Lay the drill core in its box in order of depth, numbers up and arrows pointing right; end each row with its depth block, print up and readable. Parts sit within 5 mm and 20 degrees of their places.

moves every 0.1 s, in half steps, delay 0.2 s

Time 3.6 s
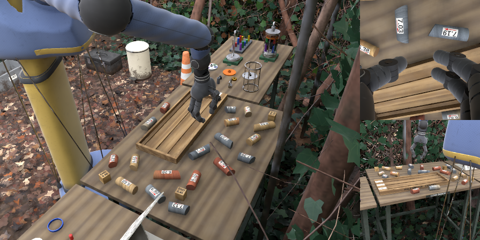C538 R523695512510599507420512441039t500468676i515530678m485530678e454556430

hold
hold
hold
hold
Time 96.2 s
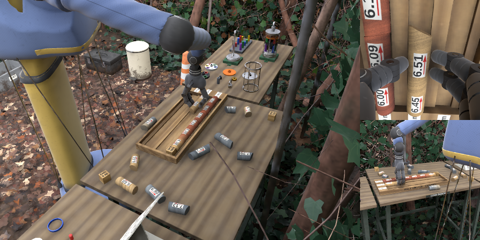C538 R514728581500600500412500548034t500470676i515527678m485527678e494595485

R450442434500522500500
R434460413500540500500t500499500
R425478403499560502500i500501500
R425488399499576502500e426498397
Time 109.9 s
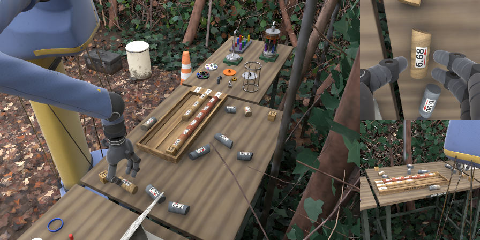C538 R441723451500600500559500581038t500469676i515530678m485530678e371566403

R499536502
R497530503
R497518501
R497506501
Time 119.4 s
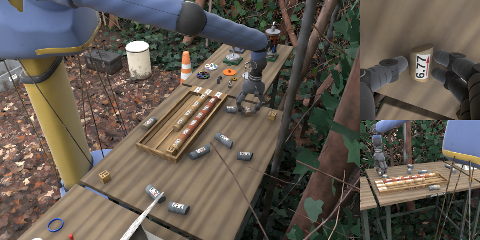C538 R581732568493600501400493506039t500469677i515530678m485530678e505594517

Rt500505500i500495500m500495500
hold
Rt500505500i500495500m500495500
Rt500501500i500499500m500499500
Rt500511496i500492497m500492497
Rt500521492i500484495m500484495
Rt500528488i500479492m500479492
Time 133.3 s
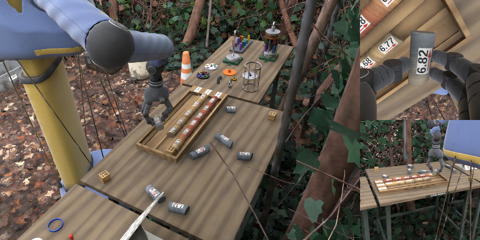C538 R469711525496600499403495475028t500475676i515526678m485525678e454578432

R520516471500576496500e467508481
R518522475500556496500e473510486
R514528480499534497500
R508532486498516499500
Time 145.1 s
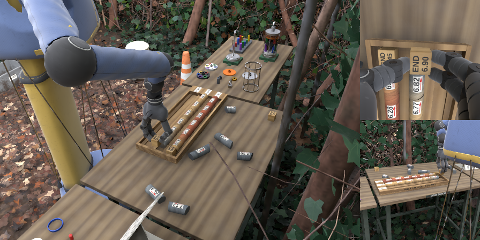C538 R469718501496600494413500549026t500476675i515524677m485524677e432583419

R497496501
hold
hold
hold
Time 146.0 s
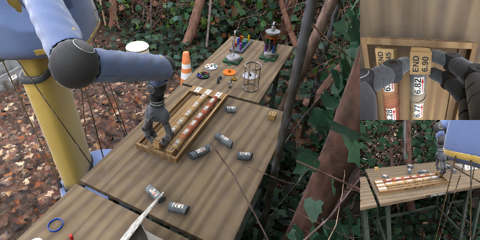C538 R471721502495600495413498550026t500476675i515524677m485524677e434585420

R497518503
R497520501
R497516501
R499510502
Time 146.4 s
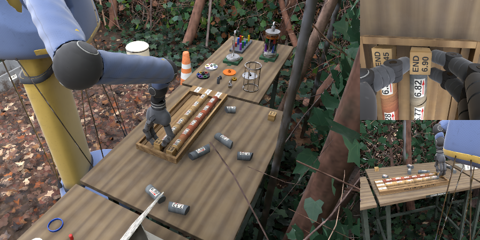C538 R471724503494600495413498550026t500476675i515524677m485524677e435587421

R499504502
hold
hold
hold
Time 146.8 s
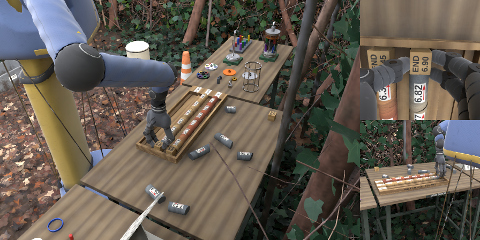C538 R471728503495600495414498550026t500476675i515524677m485524677e435588421

R497498501
hold
R497498503
R497498503
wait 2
R497498501t500513496i500489497m500489497
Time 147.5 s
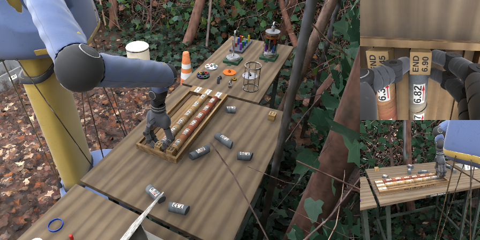C538 R471728503495600495413498550026t500476675i515524677m485524677e435588421

Rt500501500i500499500m500499500
Rt500499500i500501500m500501500
Rt500498500i500503500m500503500
R497494501
R497488501
R499476502
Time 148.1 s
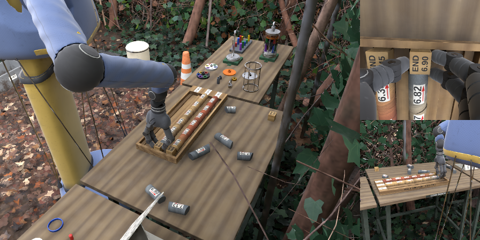C538 R471728502495600495414498550031t500473676i515526678m485526678e435588421

R500462496t500499500i500501500e489478489
R497450473500492500500t500498500m500501500e470464478
R496444447502482501500t500498500i500501500
R497452418503464503500t500498500i500501500m500501500
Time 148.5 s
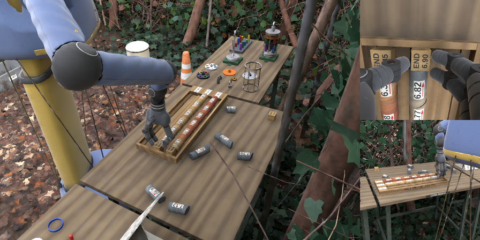C538 R471723502495600495413498550032t500473676i515527678m485527678e434586420

R497466394503446503500
R496480387503436503500
R496490392502434505500
R499496395502434505500
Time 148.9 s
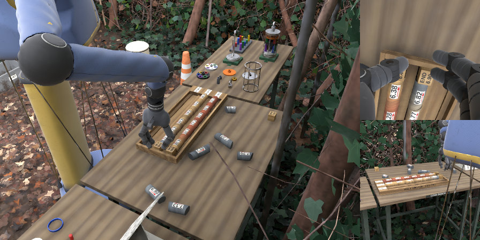C538 R470714484495600496403496525036t500470676i515528678m485528678e418577412

R498500397502436505500
R496506398500434504500e456482487
R496514402500430506500
R498524416498436506500
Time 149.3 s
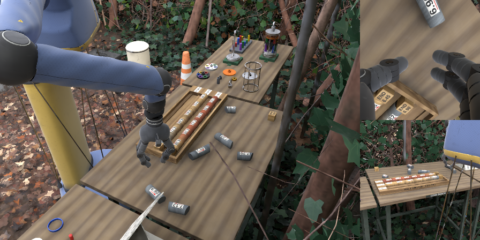C538 R470713460492600496403492476036t500470676i515529678m485529678e402573407

R495532438499450504500
R498532465499468502500
R499524485
R498514495
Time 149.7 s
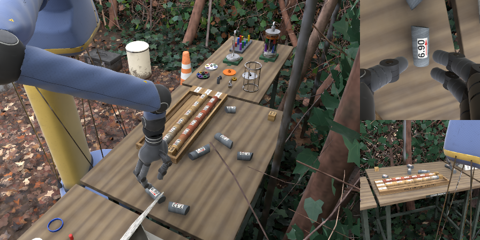C538 R470719442491599493424489436036t500470676i515529678m485529678e398572406

R497504501498500499500
hold
hold
hold
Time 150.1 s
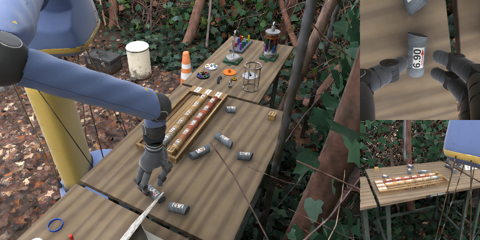C538 R470723439491599492428488432036t500470676i515529678m485529678e399573406

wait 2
R499496504
hold
R499496502
R499496502
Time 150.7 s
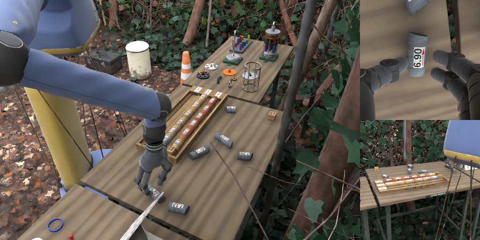C538 R470723440491599492428488432036t500470676i515529678m485529678e399573406

hold
R499498502t500499500i500501500m500502500
R499508502
R499518504i500501500m500501500
R499526504i500501500
R497532501
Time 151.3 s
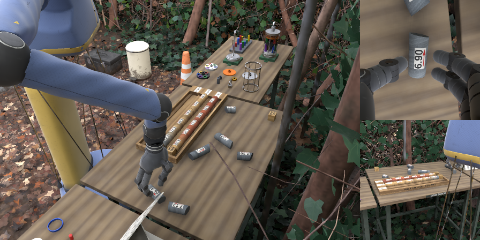C538 R470725440491599492428488432038t500469676i515529678m485530678e400573406

R497526501
R499514502
R497506503
hold
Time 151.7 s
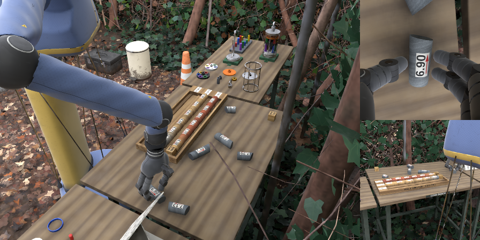C538 R470731440491599492428488432039t500469676i515530678m485530678e403576407

R497496501
hold
hold
Ri500499500
Rt500508500i500495500m500495500
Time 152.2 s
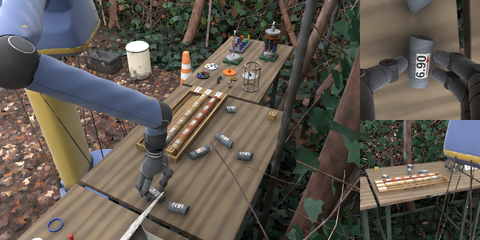C538 R470732440491599492428488432039t500469676i515530678m485530678e404576407

Rt500509500
Rt500504500i500495500m500495500
Rt500500499i500498500m500499500
Rt500511496i500490497m500491497
Rt500522491i500483494m500483494
Rt500528488i500479492m500479492
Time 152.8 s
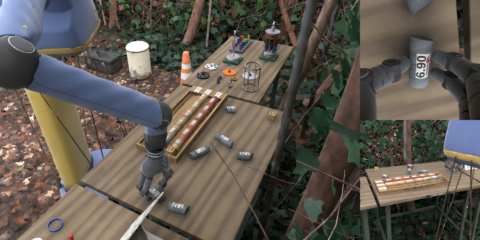C538 R470732440491599492428488432032t500473676i515527679m485527678e404576407

hold
R499484502i500479492m500479493
R499466502t500526489
R499438513
R505414527
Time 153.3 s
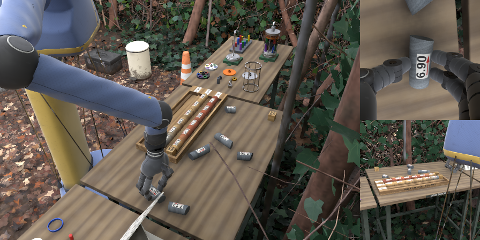C538 R470730440491599492428488432028t500475676i515525678m485526678e403576407

R514414559500504500500e508482501
R522434596500508500500e543492510
R531456621500514500500e576502520
R530476629499520502500
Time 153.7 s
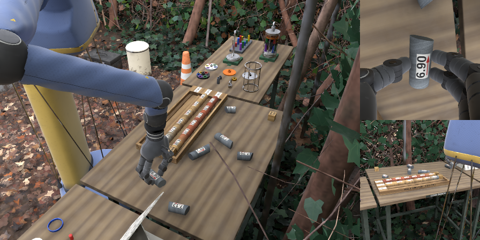C538 R472714449492599492427488433028t500475676i515525678m485525678e400572406

R531486632499526502500
R528494630502530501500
R530496631502534501500
R528496630502536501500e599522550
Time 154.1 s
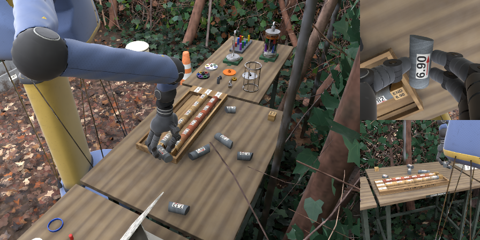C538 R479710476490599493417488446028t500475676i515525678m485525678e419574412

R528496630500536500500e595522553
R528496628500536500500e593522559
R528496630502536501500e592524567
R530496631503536499500e589518570
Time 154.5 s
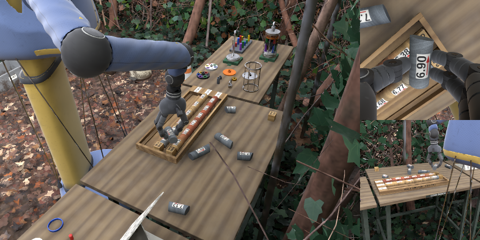C538 R485710504489599496405488470028t500475676i515525678m485525678e441579423

R530496631501536498500e593502576
R530496629500534500500e591502581
R528496628502534501500e580514584
R530496631503536499500e570522582
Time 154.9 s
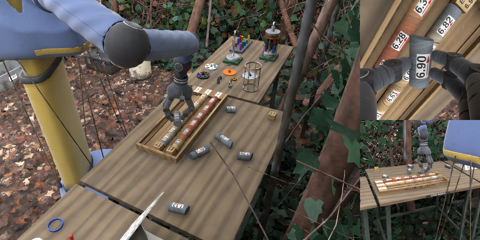C538 R492710533488599499401488497028t500475676i515525678m485525678e463582439

R528496630501536498500e564526584
R528496628500536500500e560530589
R528498628500534500500e556526590
R528502628501532498500e553524593
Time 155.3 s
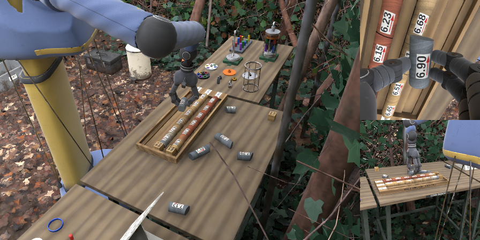C538 R499710561488599502404488524028t500475676i515525678m485525678e481586459

R526508623501526498500
R525518616501520498500
R521532598501512498500
R514542570501506498500
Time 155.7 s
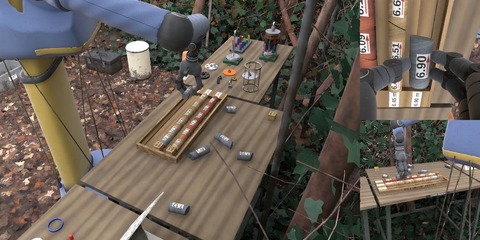C538 R505712589489599505411488544028t500475676i515525678m485525678e493592482

R507542539
R503534516
R499520502
R498508499
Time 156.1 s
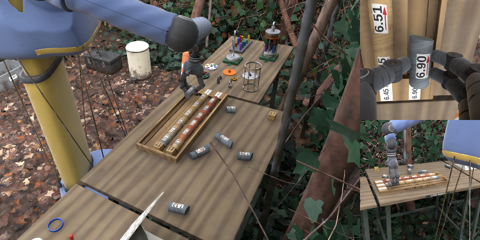C538 R508721602489599505413488548028t500475676i515525678m485525678e498600497

hold
hold
hold
hold
R497496501
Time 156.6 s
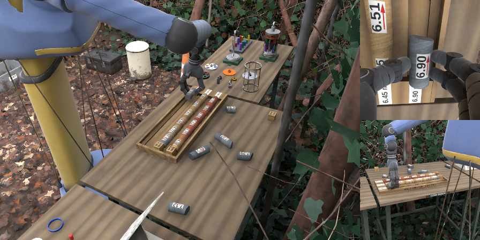C538 R509723602490599506413488548028t500475676i515525678m485525678e497602498

hold
R497496501
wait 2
R501508503500502500500
R505520504
R504522506e500510511
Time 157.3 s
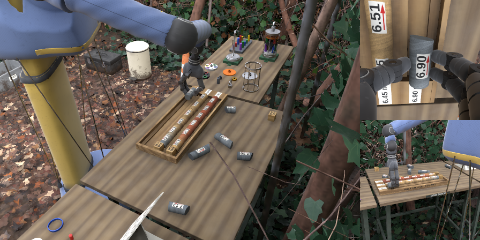C538 R509724602490599506413488548028t500475676i515525678m485525678e497602497

R505516508
R502510507
R498504506
hold
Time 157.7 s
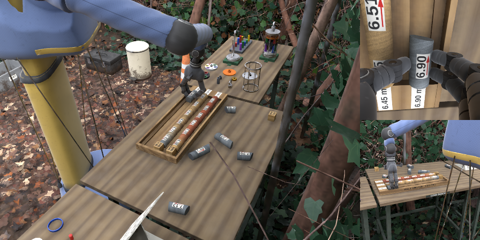C538 R510729603490599506414488549028t500475676i515525678m485525678e497604499

hold
R499500502t500520493i500484495m500484495
Rt500507498i500494499m500495499
R499498502t500499500i500501500m500501500
R499494502t500498500i500502500m500502500
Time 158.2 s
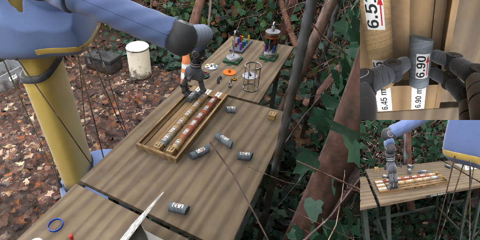C538 R510729603490599506414488549028t500475676i515525678m485525678e497604500

R497478501t500498500i500504500m500503500
R503458499500502500500i500503500
R525438486500508500500t500498500m500502500
R550428470500518500500t500498500i500501500
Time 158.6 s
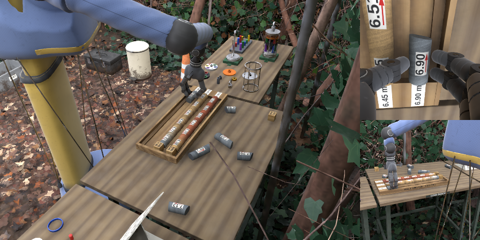C538 R510726603490599506414488549034t500472676i515528678m485528678e497603499

R576444452500538500500t500498500i500501500m500501500
R598466439500558500500t500498500e487480455
R607484431499570502500m500501500e484492458
R608494434500574500500e483506466
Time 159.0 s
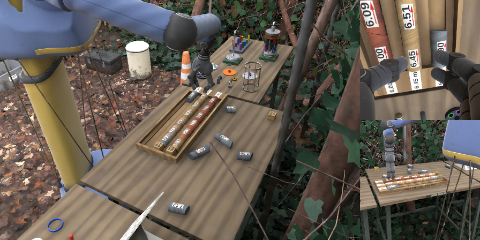C538 R524714595492599508426488567037t500470676i515530678m485529678e497596492

R604506434500576500500e483516472
R595516440499574497500e486520482
R576528452499568497500e488526491
R555534467499556497500
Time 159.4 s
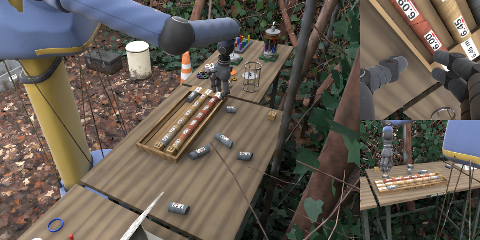C538 R548714580496599512473487595039t500469676i515530678m485530678e493596485

R528534483499534497500
R511528493499514497500
R502514501
R497504503
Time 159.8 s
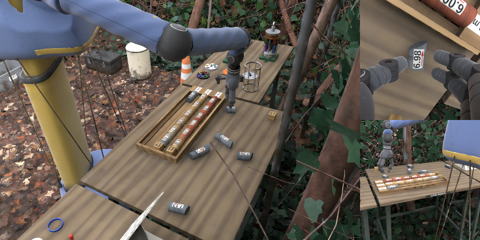C538 R558721573500599512507488599039t500469676i515530678m485530678e492601484

R497498503
hold
hold
hold
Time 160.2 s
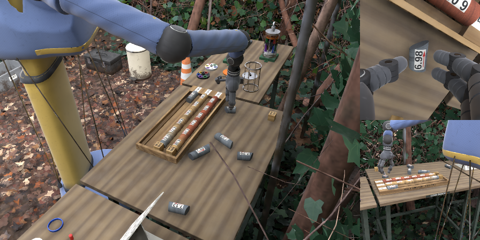C538 R559723573501599512508488599039t500469676i515530678m485530678e491603484

R499496504
hold
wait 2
R501506503
R504518501
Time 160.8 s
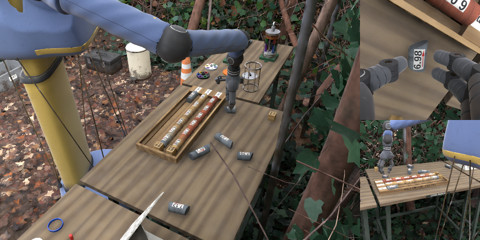C538 R559723574501599512508488599039t500469676i515530678m485530678e491603484

R502528501
R500532500
R497528501
R497518501
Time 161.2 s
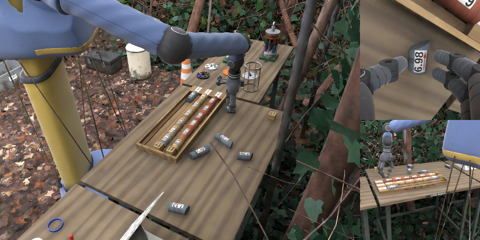C538 R559728574501599512508488599039t500469676i515530678m485530678e491605486

R497508501
hold
hold
hold
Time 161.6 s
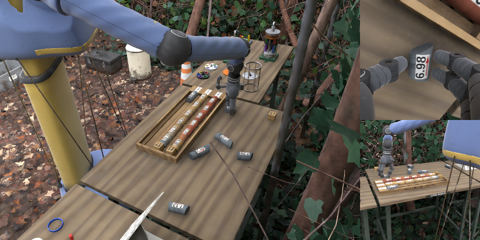C538 R559732573501599512508488599039t500469676i515530678m485530678e491607487

Rt500508500i500495500m500495500
Rt500509500
Rt500504500i500495500
Rt500504499i500496499m500497499
Rt500514494i500488496m500489496
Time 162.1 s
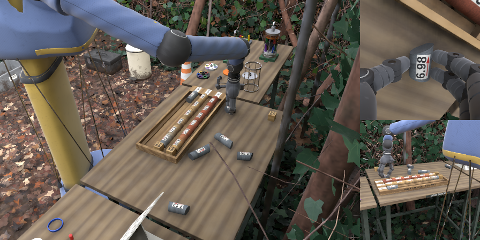C538 R559732573501599512508488599032t500473677i515527678m485527678e491607487

Rt500524489i500481493m500481493
R499486504t500527488i500479492m500479493
R499468504i500478492m500479493
R492442503
R481420506e502462477
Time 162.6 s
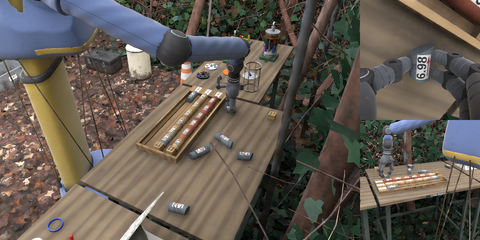C538 R559731574501599512508488599028t500475676i515526678m485526677e491607487

R453414510500486500500e501456470
R418432520500464500500e495464468
R391454527499446502500
R381474532499432502500
